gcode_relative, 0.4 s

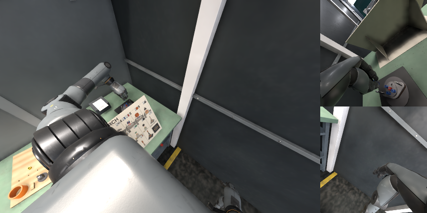R 293 -197 834, 1 1 -100, 100 0 1, 96, tips 17 -13 122, 29 106 123, 6 107 125, -18 107 121. L 350 616 953, 16 1 -99, -21 98 -2, 0, tips 16 -38 124, 24 -55 125, 6 -56 125, -13 -41 61. Base. Head 40 52. Camera 107 49 1544, 48 40 -78, 64 -77 0

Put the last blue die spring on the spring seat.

T2 G91 G1 X-10.5 Y-6.6 Z-36.8 A-3.1 B3.7 C-0.1 S0.0
